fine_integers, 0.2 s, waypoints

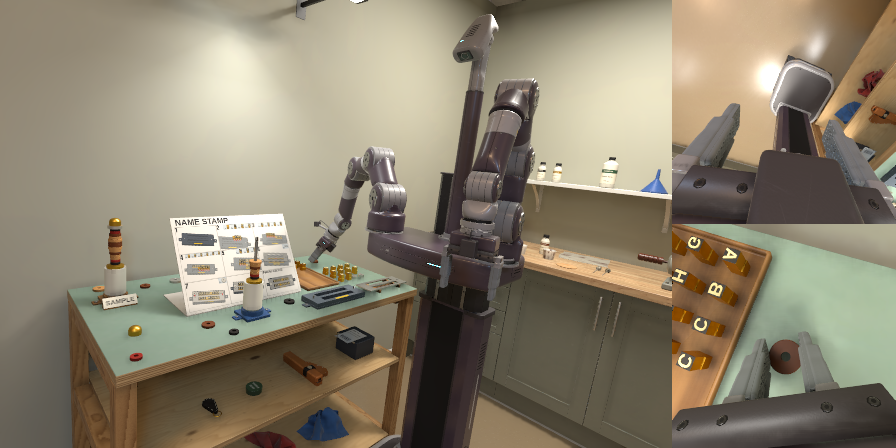R -46 -655 896, 26 -46 -85, -87 -49 0, 33. L 273 231 1103, -1 0 -100, 20 -98 -1, 94. Base. Camera 1058 599 1363, -69 -70 -18, -72 68 10
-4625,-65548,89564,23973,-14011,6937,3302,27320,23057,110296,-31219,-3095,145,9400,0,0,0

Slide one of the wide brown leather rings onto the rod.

367,-68193,95980,22867,-15437,7489,0,27386,23097,110269,-31236,-3021,261,9400,-73,1,-1
